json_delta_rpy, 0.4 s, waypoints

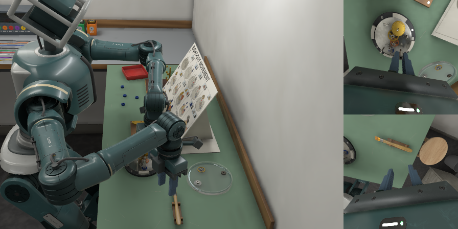R 400 -369 141, 0 0 -100, 56 -83 0, 40. L 364 -131 64, 0 -2 -100, 99 17 -1, 10. Base. Camera 329 -1206 935, 7 83 -55, 100 -5 5

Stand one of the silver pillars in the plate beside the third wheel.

{"right": {"position": {"x": 0.2, "y": 0.1, "z": 0.1}}, "left": {"position": {"x": -0.2, "y": 0.0, "z": -7.0}, "rotation": {"roll": 0.4, "pitch": 0.1, "yaw": 0.0}, "grip": 0.00}, "base": {"forward": -0.1, "left": 0.0, "turn_left": 0.0}}
